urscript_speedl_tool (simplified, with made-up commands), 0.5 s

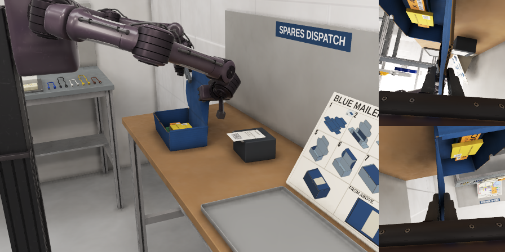R 46 426 1467, -30 46 83, -95 -9 -30, 7. L 3 391 1629, 21 47 -86, 95 9 28, 20. Base. Camera 1447, -1 34 94, 100 3 0

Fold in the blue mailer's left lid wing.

right: speedl(in_tool([0.000, 0.000, 0.000, 0.00, 0.00, 0.00]), a=5)
right: rq_move(255)
left: speedl(in_tool([0.014, 0.003, -0.097, 0.00, 0.00, 0.00]), a=5)
left: rq_move(210)
set_base([0.000, 0.000, 0.000])
